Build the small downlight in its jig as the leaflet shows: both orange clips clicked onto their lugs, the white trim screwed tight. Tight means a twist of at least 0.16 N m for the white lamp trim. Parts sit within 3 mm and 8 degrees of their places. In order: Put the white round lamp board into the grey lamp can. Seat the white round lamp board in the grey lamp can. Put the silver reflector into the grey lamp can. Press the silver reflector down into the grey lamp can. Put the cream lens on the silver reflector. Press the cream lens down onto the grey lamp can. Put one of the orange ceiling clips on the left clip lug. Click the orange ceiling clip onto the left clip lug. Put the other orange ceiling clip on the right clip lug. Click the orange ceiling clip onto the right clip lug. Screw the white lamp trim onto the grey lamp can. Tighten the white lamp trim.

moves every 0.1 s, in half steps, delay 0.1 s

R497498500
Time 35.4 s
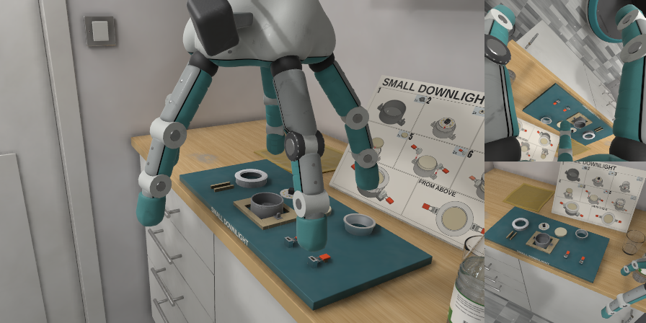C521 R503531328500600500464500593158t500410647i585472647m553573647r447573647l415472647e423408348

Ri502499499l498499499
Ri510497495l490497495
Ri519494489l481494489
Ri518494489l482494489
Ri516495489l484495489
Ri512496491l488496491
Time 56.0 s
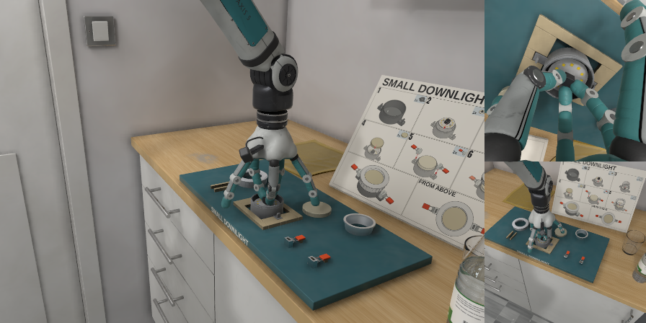C521 R515593449500600500492500600010t500488647i590471645m508512647r493510646l410471645e456459403

R497508497
hold
hold
Rt500504498m497495498
Rt500500501m500499500r501500500
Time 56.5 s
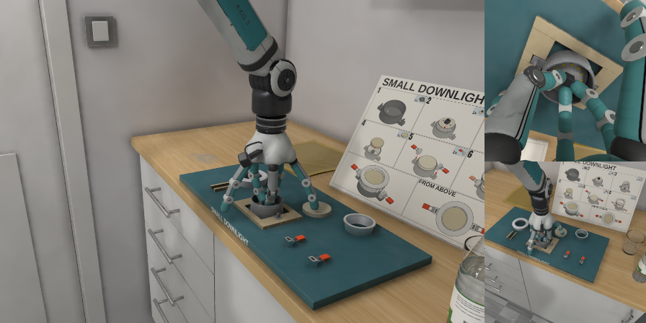C521 R515594449500600501492499600010t500488647i590471645m508512647r493510646l410471645e457460403

Rt500499500m500501500r500501500
Rm501501499r499501500
Rt500500499r499502500
Rt500499499m501502500r498502500
Rt500497499m503504500r497504500
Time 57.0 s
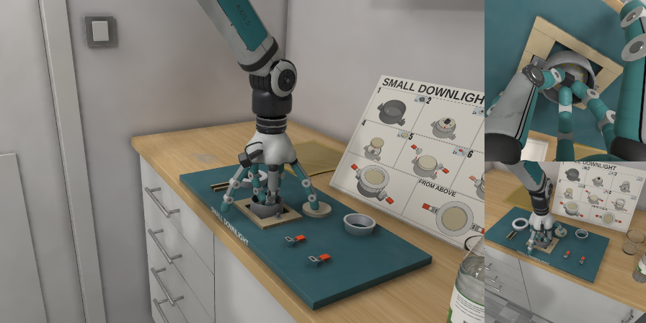C521 R515594448500600501492499600012t500486647i590471645m509513647r493510646l410471645e457460403

Rr496505501
Rm504504501
Rm504505502r496505502
Rm504505503r496506503
R499498499t500496501i505498497m506507503r494508503l495498497
R500488500t500492501i513496492m509510502r491512503l487496492
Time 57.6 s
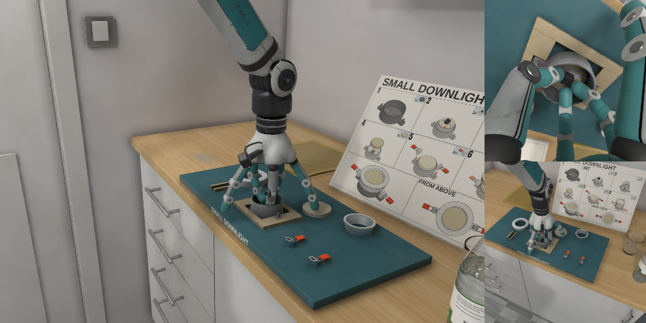C521 R515594448500600501492499600015t500484646i590471645m509514646r492512645l410471645e457460403

R503474497t500487501i516495490m511514502r488516503l484495490
R520450490500504500500t500483500i513496491m512516500r486518501l487496491
R544432480500508500500t500483499i510497492m510513499r486518500l490497492
R568442468500512500500t500490499i508497494m505506499r493509499l492497494
R584468459499514501500t500493500m503504500
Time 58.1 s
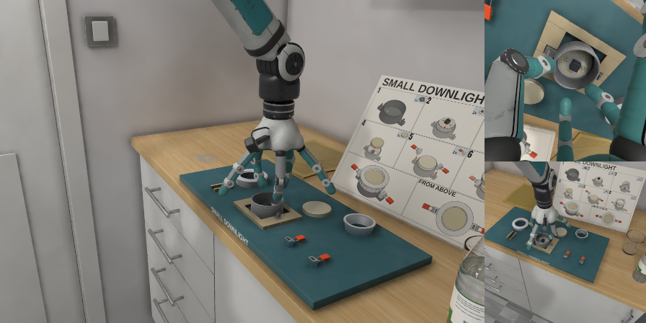C521 R520585447500600501495499600057t500466646i607466634m522530647r478530647l393466634e456456400

R596488457499516501500t500494501i503499497m503504500r499502500l497499497
R599496457500516500500t500492500m504507500r497504500
R596502457501516499500t500493500i501500499r497505500l499500499
R592508458501516499500
R574524466500514500500m501501500
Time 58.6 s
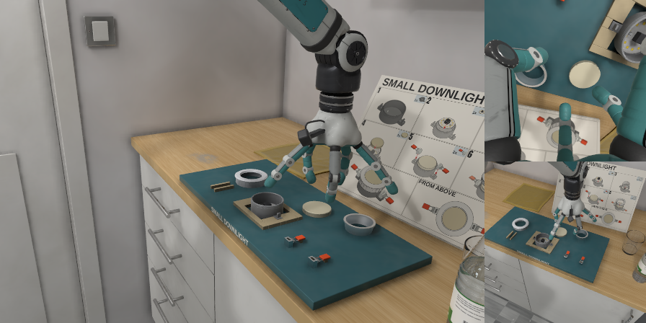C521 R545581436499600500510500600076t500454646i612464629m527538647r473537646l388464629e467468394

R554538473499510499500
R528534486
R510520493
R500508497501500499500
hold
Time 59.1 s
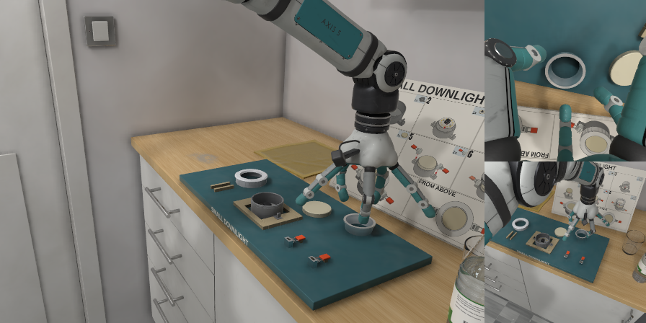C521 R558589431499600500517500599080t500452646i613464629m528539646r472539646l387464629e473483392

hold
hold
hold
R497496500
hold
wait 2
